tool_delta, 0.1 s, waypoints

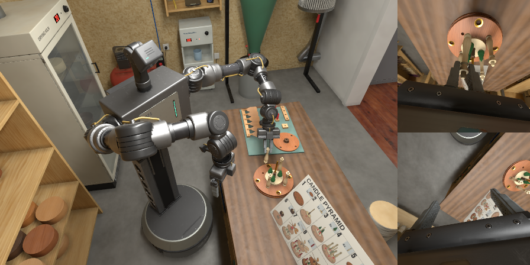R 28 798 530, 0 100 0, 48 0 87, 110. L 290 1035 869, -1 88 -47, 100 -1 -4, 17. Base. Camera 1219, -6 71 71, 100 8 0

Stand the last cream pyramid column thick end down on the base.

R500500500500500500500 L486490540502500504483 B500500500
